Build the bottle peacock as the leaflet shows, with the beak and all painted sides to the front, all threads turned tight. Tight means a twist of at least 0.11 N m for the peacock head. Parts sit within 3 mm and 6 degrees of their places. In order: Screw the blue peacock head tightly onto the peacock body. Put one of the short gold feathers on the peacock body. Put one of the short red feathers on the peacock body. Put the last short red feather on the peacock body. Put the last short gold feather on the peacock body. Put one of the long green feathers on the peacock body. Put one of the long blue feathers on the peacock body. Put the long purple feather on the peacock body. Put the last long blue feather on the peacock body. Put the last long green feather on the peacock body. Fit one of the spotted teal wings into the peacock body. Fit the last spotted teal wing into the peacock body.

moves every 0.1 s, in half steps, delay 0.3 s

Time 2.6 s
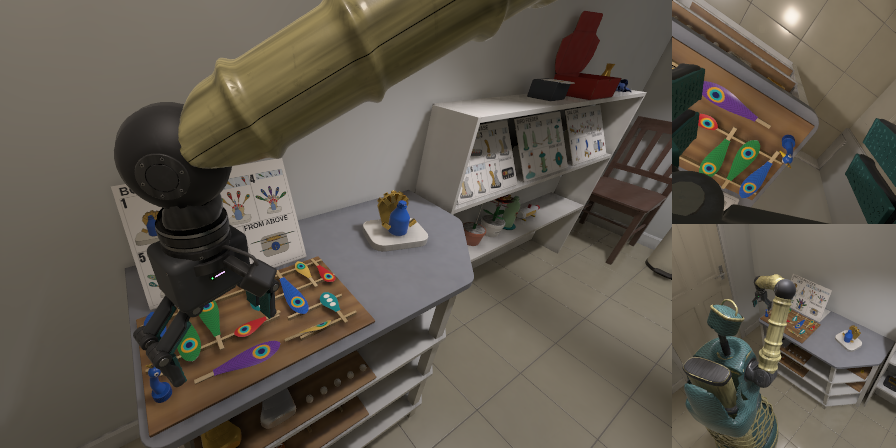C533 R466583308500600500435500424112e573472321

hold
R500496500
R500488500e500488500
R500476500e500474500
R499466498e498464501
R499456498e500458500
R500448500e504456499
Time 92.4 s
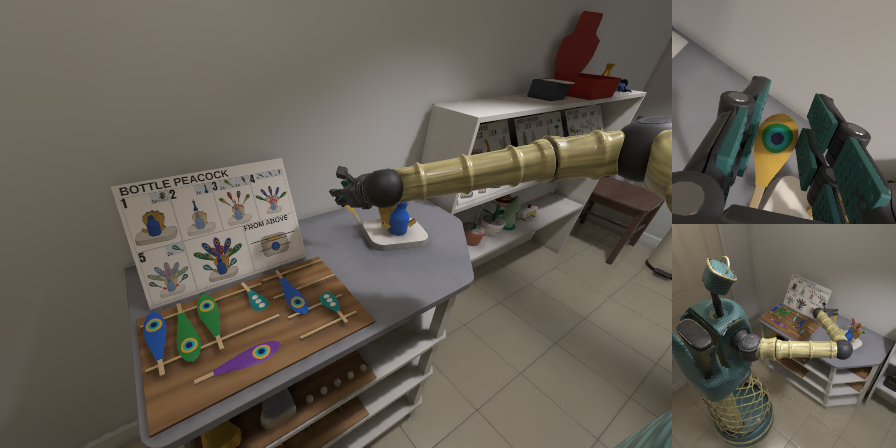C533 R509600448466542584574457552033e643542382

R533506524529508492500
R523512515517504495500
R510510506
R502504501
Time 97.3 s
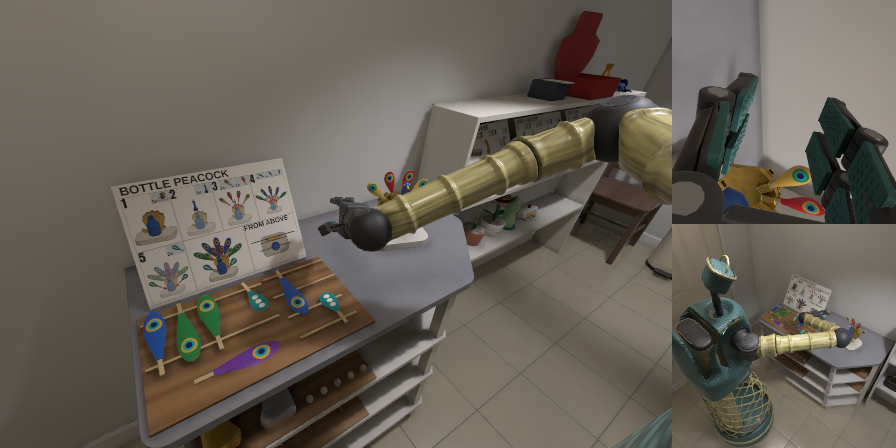C533 R503608424477540589496409540051e624533387

R423522413482464449500e396458497
R423522413481462451500e394462491
R421520413482460455500
R421520411480458458500
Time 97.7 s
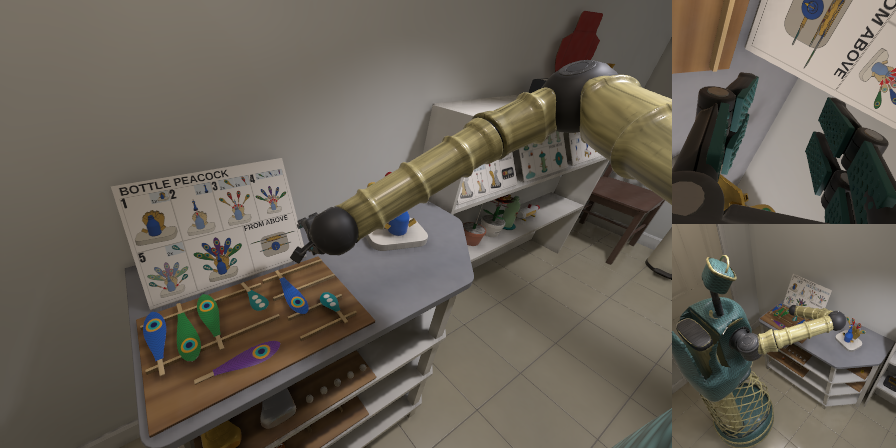C533 R486612405478560577450426544051e601521389

R424522415479456460500e403476478
R424522415480452462500e411486478
R425522414480450464500e415494477
R424522415479448468500e419500476
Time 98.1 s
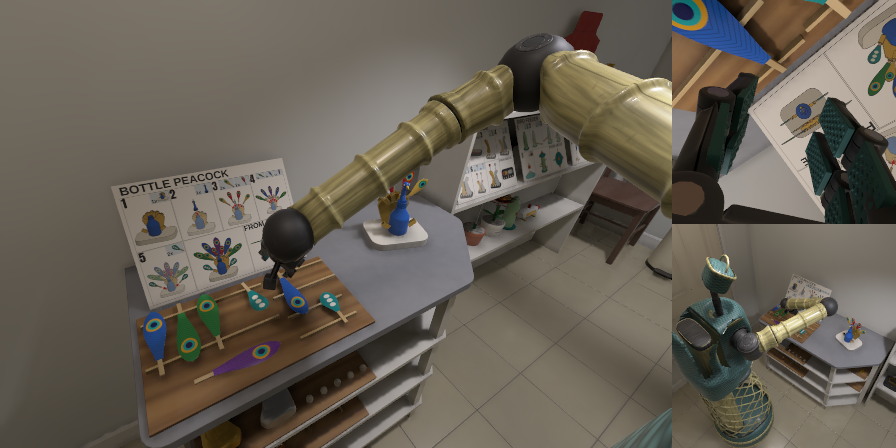C533 R469618386482577562416455531051e577513386

R423524413478448471500e421512475
R425526414478446473500e425524476
R426526416477446477500e430534477
R433528427478450481500e439538479
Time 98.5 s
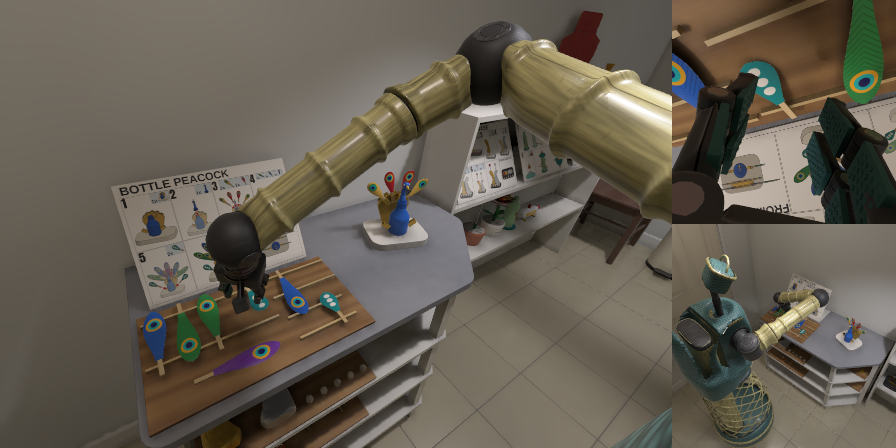C533 R452623366485589543401484500051e557511381

R444532438482456486500e450542482
R463532462488468493500e471540491
R486530485493480496500e489532499
R498522499496490499500
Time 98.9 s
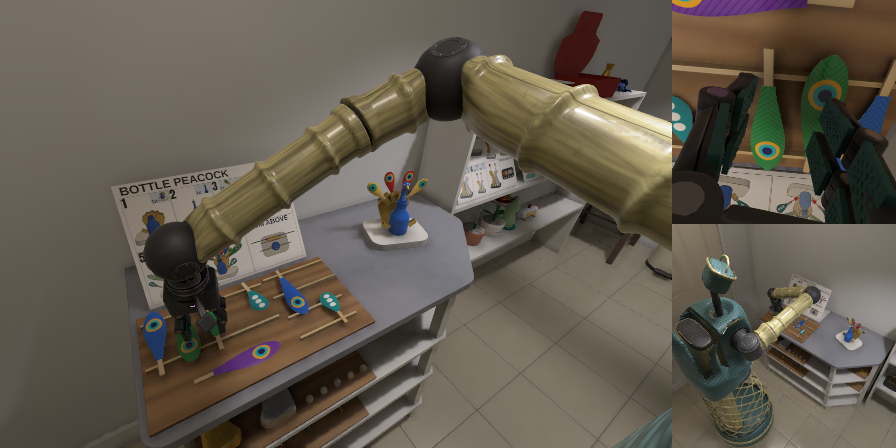C533 R436629348491597522407499462051e541517375

R501510502498498501500
hold
hold
R500500500
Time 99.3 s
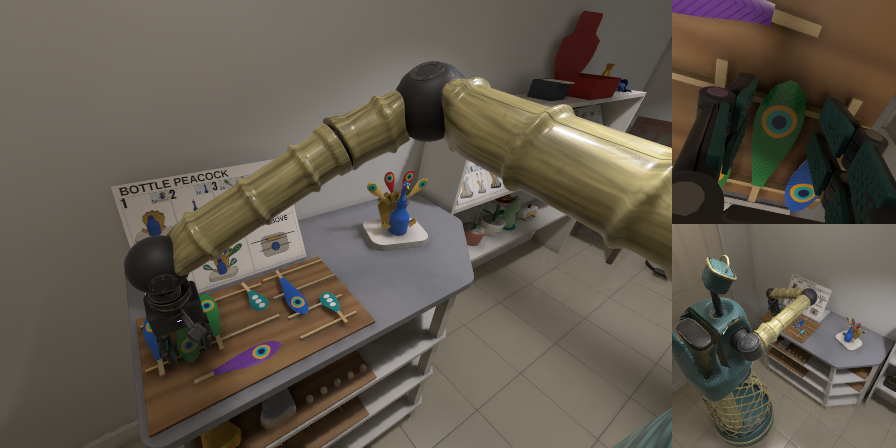C533 R431635343492599513415500447051e536525374

R499510502
R497520505
R497522503
R497520503
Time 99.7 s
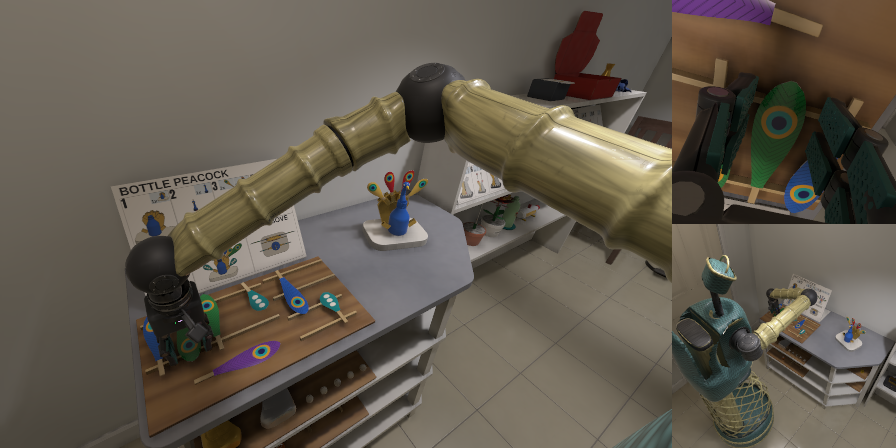C533 R430635343492599513415500447051e536525374

R499514502
R498508501
hold
R500502500
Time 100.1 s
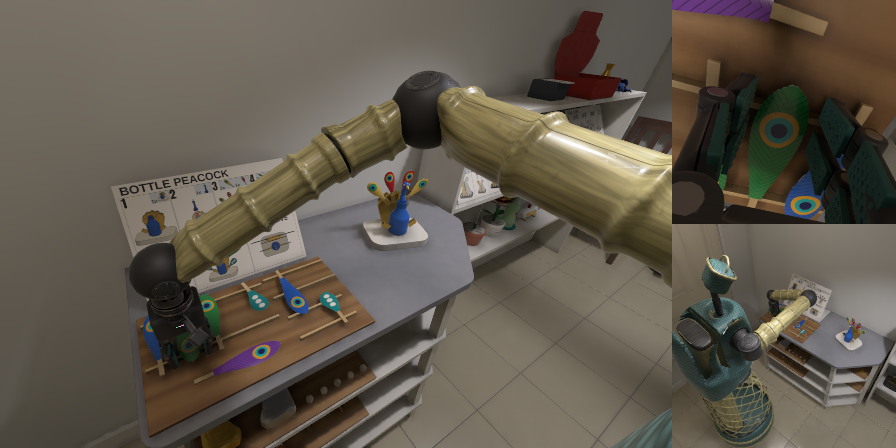C533 R430640344492599513415500447051e535528374

R500500500500500500483
hold
hold
hold
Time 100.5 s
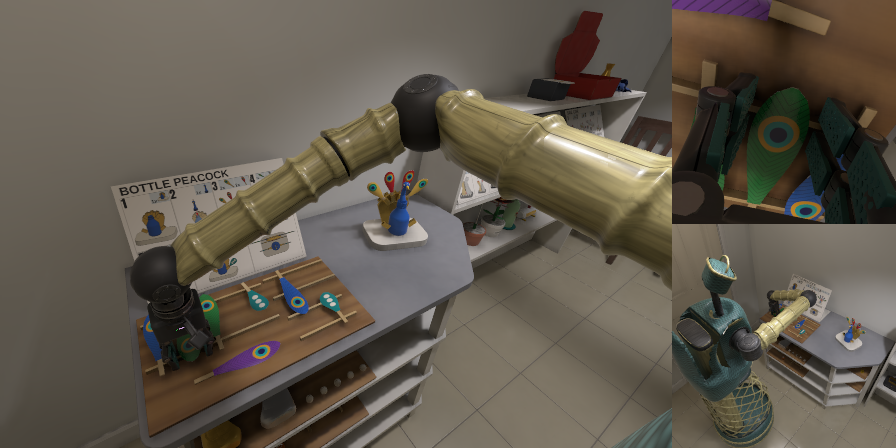C533 R430641344492599513415500447051e535529374

hold
hold
R500488500
R502474501
R506460507503510505500
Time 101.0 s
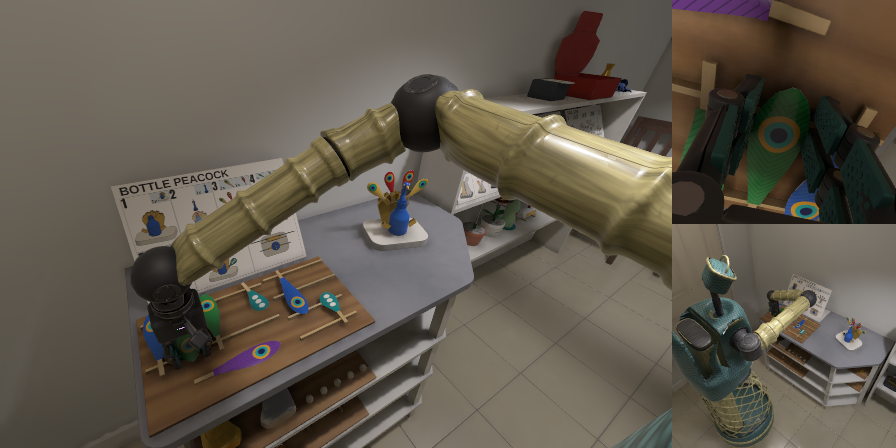C533 R430641344492599513415500447043e535529374

R515454519506522513500
R537456544510534520500
R555458568514546527500e581462532
R564462578513550532500e594472535
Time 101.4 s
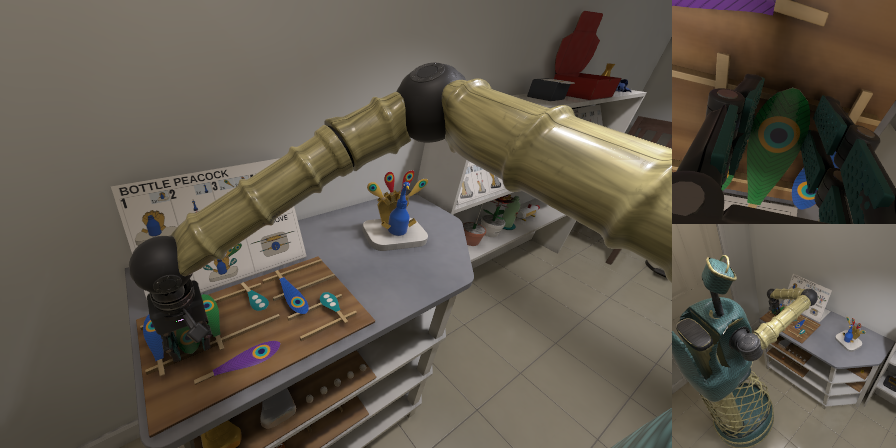C533 R430635345489598516412498452043e537525374

R565468580513550534500e596484533
R565472580514550536500e599498532
R565472580514548538500e594508527
R565472580514548538500e594520525
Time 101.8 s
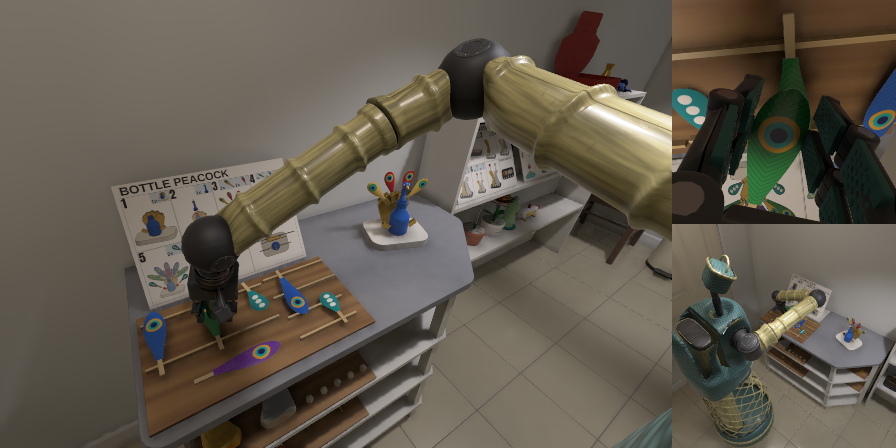C533 R443626360476592530403480483043e553516380

R565472580515546540500e592530521
R565474580515546541500e594538518
R565474580515544541500e588546514
R565474580514544544500e587550510
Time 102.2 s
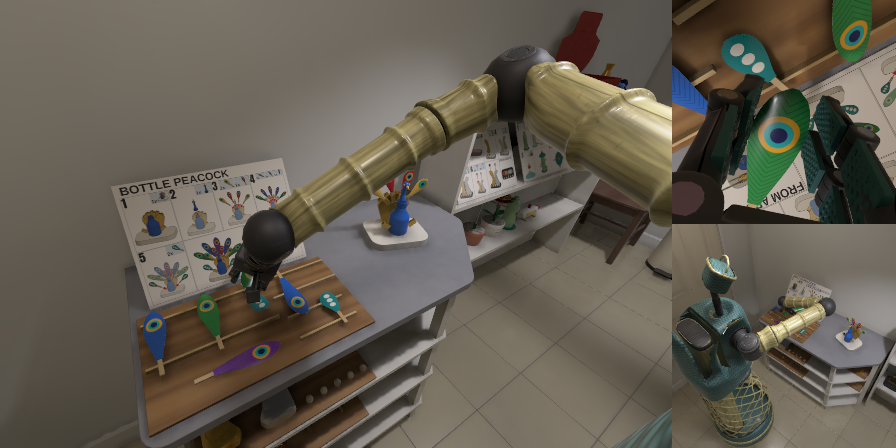C533 R457619378466580550413453515043e575518387

R565474580514544546500e585552507
R565474580514542546500e579556502
R565476580514540546500
R565476582515538548500
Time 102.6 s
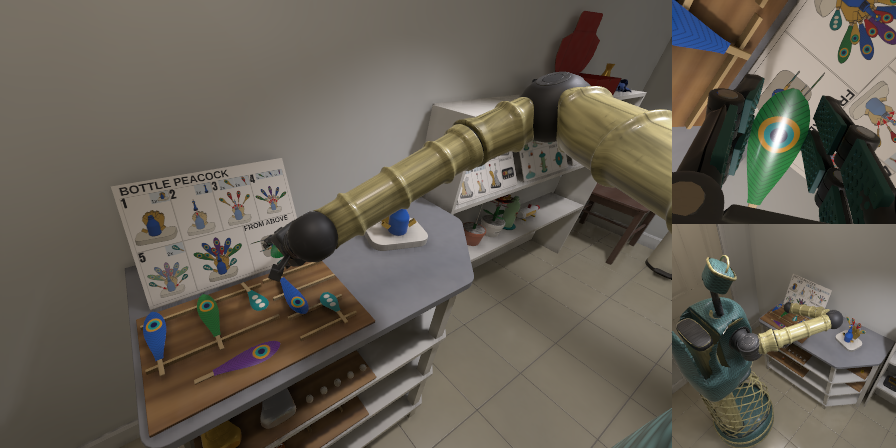C533 R472613396463562569442426534043e595527390

R565474582515536550500
R567474581515536550500
R567476581515536550500e555548489
R563476582516534552500e551550489
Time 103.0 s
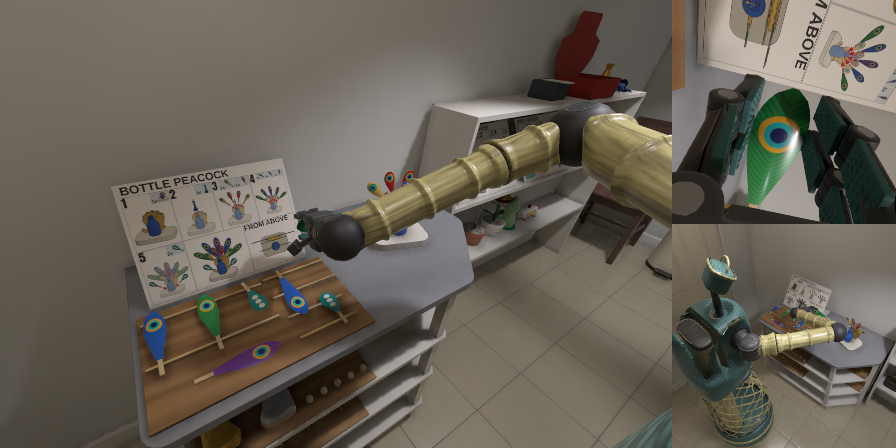C533 R486607414467541585483409538043e613538389

R561478583515530550500e538546488
R554482577514526544500
R540486564512520536500
R523494548507514525500
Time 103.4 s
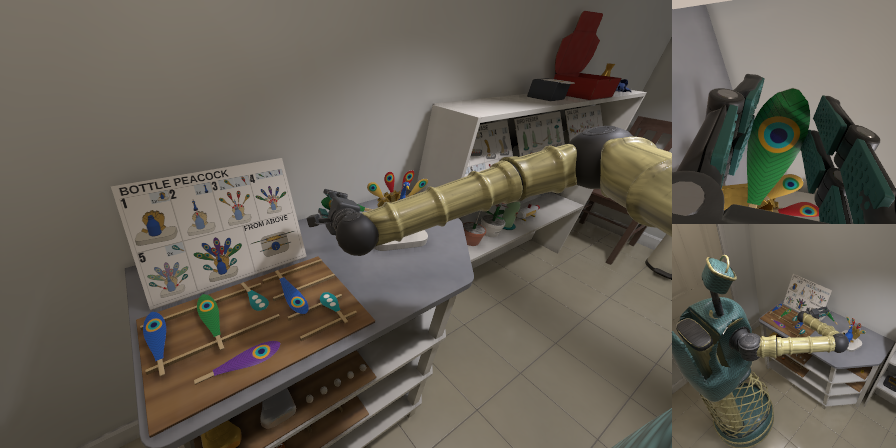C533 R501602432479521595529408526043e625548387

R510500530504508514500
R502500516
hold
R499498498500500500500
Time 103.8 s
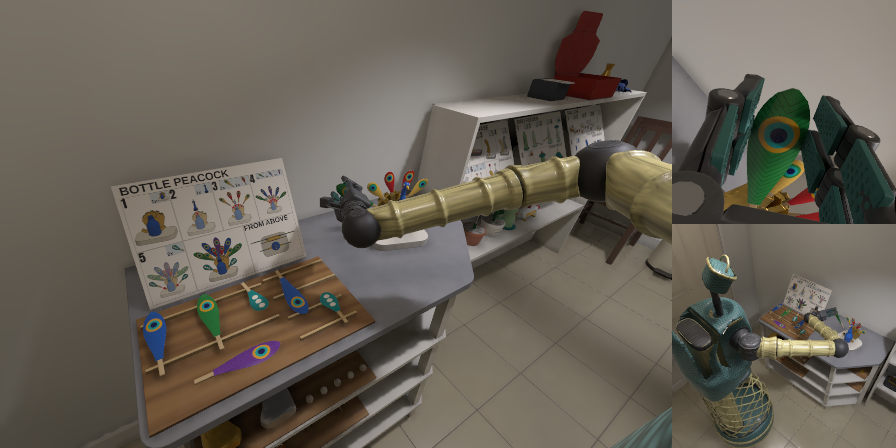C533 R509599445488510599553417515043e630554385

hold
hold
R498500501
hold
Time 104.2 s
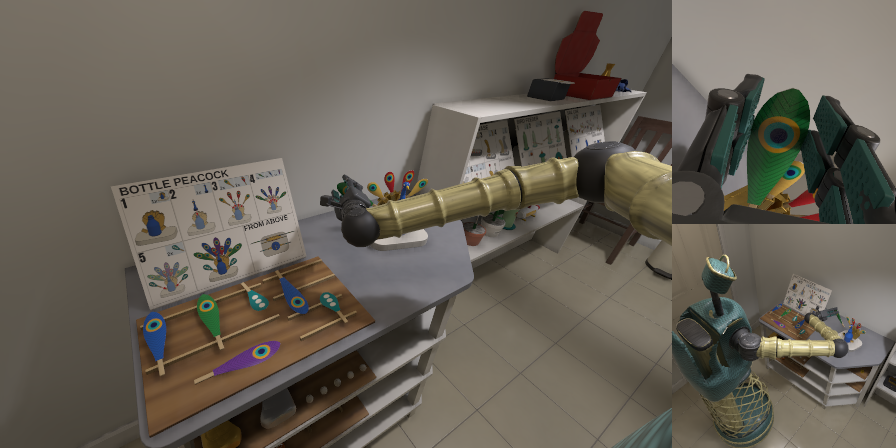C533 R509599446488509599554417514043e629554385

R496500499
hold
hold
hold
R498500523
